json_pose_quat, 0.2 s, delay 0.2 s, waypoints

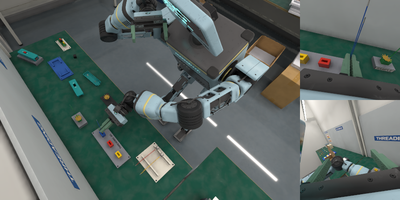R 383 -69 1254, 60 80 -7, 79 -60 -10, 110. L 686 -47 869, 93 0 -37, 0 -100 0, 4. Base. Camera 768 334 1702, -38 -37 -85, -75 66 6
{"right": {"position": [0.383, -0.069, 1.254], "rotation": [0.335, -0.670, -0.294, -0.594], "gripper": 0.110}, "left": {"position": [0.686, -0.047, 0.869], "rotation": [0.002, -0.828, 0.000, -0.560], "gripper": 0.004}, "base": [0.000, 0.000, 0.000]}

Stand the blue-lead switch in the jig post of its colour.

{"left": {"position": [0.687, -0.047, 0.860], "rotation": [-0.006, -0.831, -0.002, -0.557], "gripper": 0.000}}
